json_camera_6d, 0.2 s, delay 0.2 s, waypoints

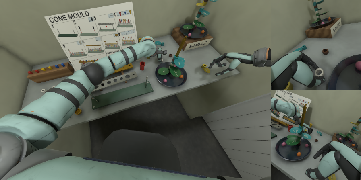R 372 -94 423, -38 54 75, -32 -84 44, 20, tips 12 17 104, 13 62 105, 6 37 62. L 173 -204 609, 43 52 74, -28 86 -44, 11, tips 13 -23 105, 13 -56 105, 5 -37 62. Base. Camera 465, -3 -46 -89
{"right": {"position": [0.372, -0.094, 0.423], "rotation": [-0.868, 0.071, -0.492, -0.319, -0.839, 0.441], "gripper": 0.020, "thumb": [0.012, 0.017, 0.104], "index": [0.013, 0.062, 0.105], "middle": [0.006, 0.037, 0.062]}, "left": {"position": [0.173, -0.204, 0.609], "rotation": [0.857, 0.017, -0.515, -0.279, 0.855, -0.437], "gripper": 0.011, "thumb": [0.013, -0.023, 0.105], "index": [0.013, -0.056, 0.105], "middle": [0.005, -0.037, 0.062]}, "base": [0.000, 0.000, 0.000]}

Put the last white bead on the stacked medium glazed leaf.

{"right": {"position": [0.371, -0.094, 0.423], "rotation": [-0.870, 0.073, -0.488, -0.317, -0.841, 0.439], "gripper": 0.020, "thumb": [0.012, 0.017, 0.104], "index": [0.013, 0.062, 0.105], "middle": [0.006, 0.037, 0.062]}, "left": {"position": [0.173, -0.204, 0.609], "rotation": [0.858, 0.027, -0.513, -0.286, 0.854, -0.435], "gripper": 0.000, "thumb": [0.014, -0.033, 0.102], "index": [0.014, -0.048, 0.103], "middle": [0.005, -0.037, 0.059]}, "base": [0.000, 0.000, 0.000]}
